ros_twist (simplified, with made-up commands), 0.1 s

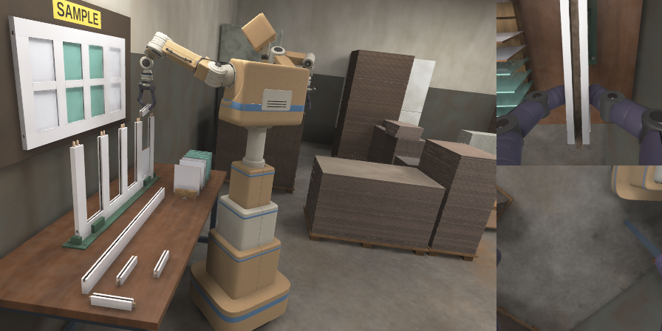R 171 -496 1230, 0 0 -100, 0 100 0, 126, tips 0 -74 146, 0 74 147. L 437 446 1173, -2 -2 -100, 66 75 -3, 11, tips 0 13 145, 0 -14 146. Base. Camera -1280 1070 1453, 74 -60 -30, -60 -80 11

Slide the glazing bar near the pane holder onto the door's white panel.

right_twist: {linear: {x: 0.000, y: 0.000, z: 0.000}, angular: {x: 0.00, y: 0.00, z: 0.00}}
right_gripper: {position: 0.126}
right_thumb: {thumb_x: 0.000, thumb_y: 0.000, thumb_z: 0.000}
right_index: {index_x: 0.000, index_y: 0.000, index_z: 0.000}
left_twist: {linear: {x: 0.006, y: 0.001, z: -0.031}, angular: {x: 0.24, y: 0.45, z: -0.01}}
left_gripper: {position: 0.000}
left_thumb: {thumb_x: 0.000, thumb_y: 0.000, thumb_z: 0.000}
left_index: {index_x: 0.000, index_y: 0.000, index_z: 0.000}
cmd_vel: {linear: {x: 0.000, y: 0.000}, angular: {z: 0.00}}
